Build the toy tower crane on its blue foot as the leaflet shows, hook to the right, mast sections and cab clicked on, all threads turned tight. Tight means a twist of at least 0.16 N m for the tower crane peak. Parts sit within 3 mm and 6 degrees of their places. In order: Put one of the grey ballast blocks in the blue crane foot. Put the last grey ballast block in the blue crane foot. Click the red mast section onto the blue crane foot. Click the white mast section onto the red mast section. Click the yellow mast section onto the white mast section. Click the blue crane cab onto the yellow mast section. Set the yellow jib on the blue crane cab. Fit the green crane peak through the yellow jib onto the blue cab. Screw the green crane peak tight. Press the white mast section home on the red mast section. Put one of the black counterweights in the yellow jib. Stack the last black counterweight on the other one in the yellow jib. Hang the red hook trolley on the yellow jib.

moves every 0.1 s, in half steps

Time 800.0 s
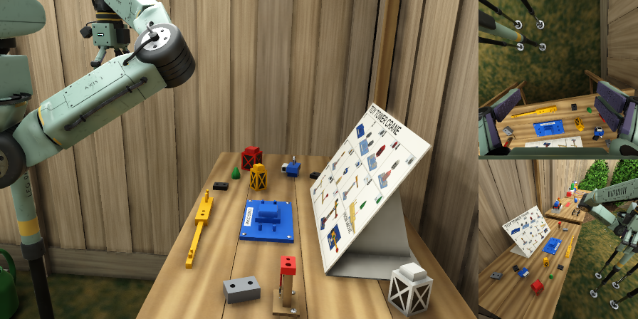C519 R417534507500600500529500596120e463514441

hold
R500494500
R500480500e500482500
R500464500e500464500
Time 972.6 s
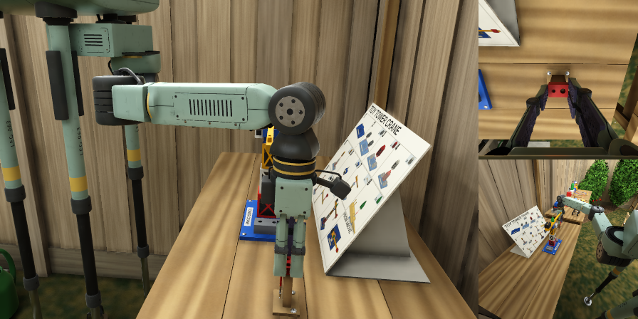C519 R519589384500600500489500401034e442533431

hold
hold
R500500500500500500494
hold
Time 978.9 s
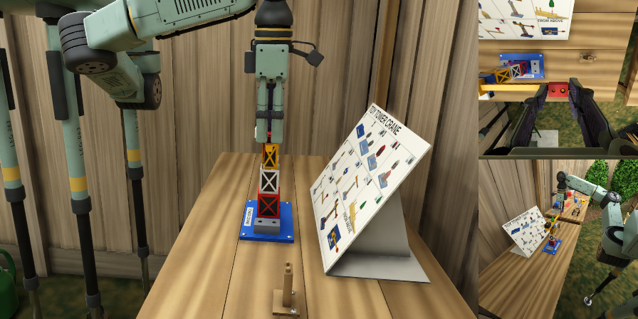C519 R513544418500600500488500401042e428508436

hold
R500498500
R500486500
R498468501500500500503
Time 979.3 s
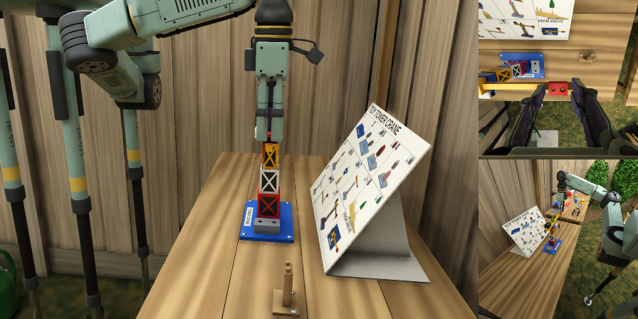C519 R513542418500600500489500401046e428508436

R491446508
R480434517500500500514
R460440534e469478510
R444460548500500500515e453496503
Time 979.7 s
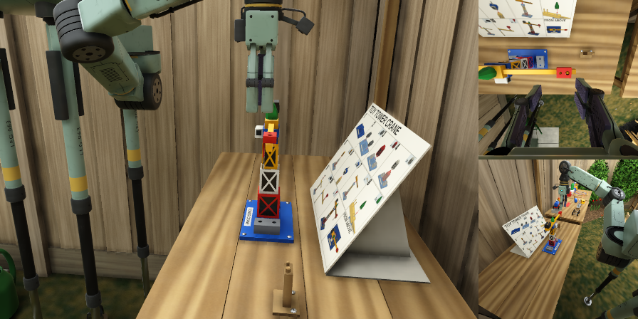C519 R507530423501600500489500401064e426503439

R444476548e450504500
R454482539e460500503
R468488527
R480494517
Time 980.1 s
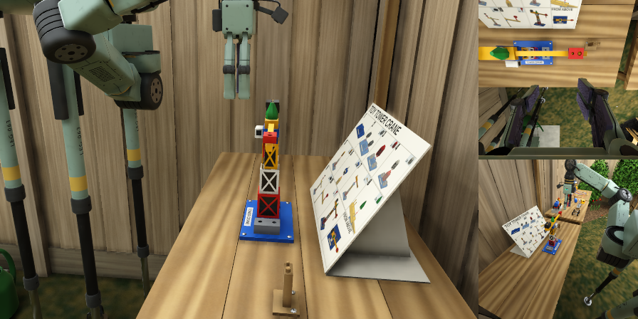C519 R498527430501600500489500401068e417503439

R489498509
R498498504501500502503
hold
hold
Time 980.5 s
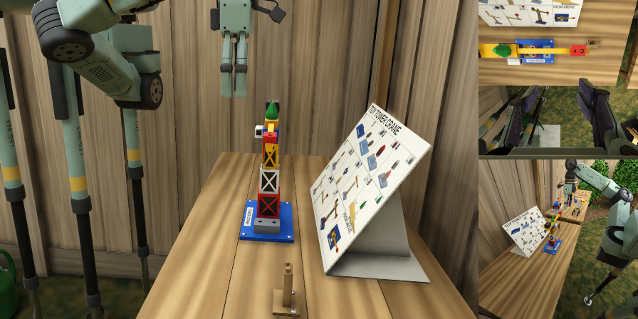C519 R498526431500600500489500401071e416503439

hold
hold
hold
hold
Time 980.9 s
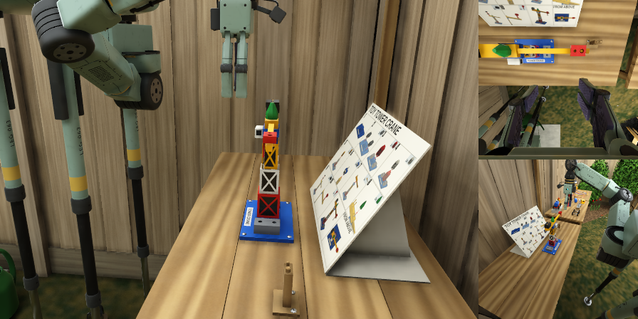C519 R498526431500600500489500401071e416503439

hold
hold
hold
hold
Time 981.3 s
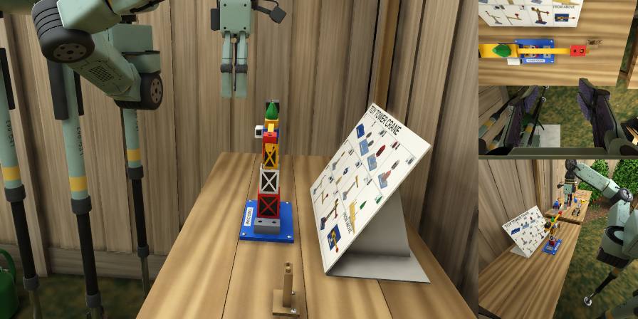C519 R498526431500600500489500401071e416503439

done
